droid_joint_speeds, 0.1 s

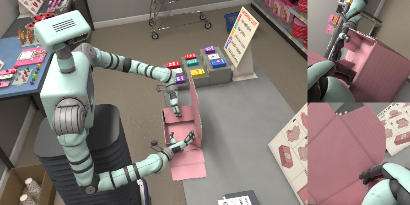R joints 0 13 -11 100 107 -28 2, 464 -104 876, 29 95 -6, 95 -29 11, 81, tips 13 -5 103, 18 90 104, 3 90 105. L joints 41 40 -42 95 100 -63 -47, 480 78 845, 27 -18 -95, 10 98 -16, 45, tips 13 -14 105, 18 -72 105, 3 -71 106. Torso joints 263. Base. Camera 349 -1020 1832, 1 78 -63, 99 -11 -12

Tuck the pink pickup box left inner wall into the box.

[0.00, 0.00, 0.00, 0.00, 0.00, 0.00, 0.00, 0.00, 0.000, 0.000, 0.000, 0.000, 0.000, 0.000, 0.000, 0.000, 0.000, 0.01, 0.02, -0.15, 0.28, -0.87, 0.07, 0.51, 0.49, 0.000, -0.011, 0.000, 0.000, 0.000, 0.000, 0.000, 0.000, 0.000, 0.000, 0.000, 0.000, 0.00]
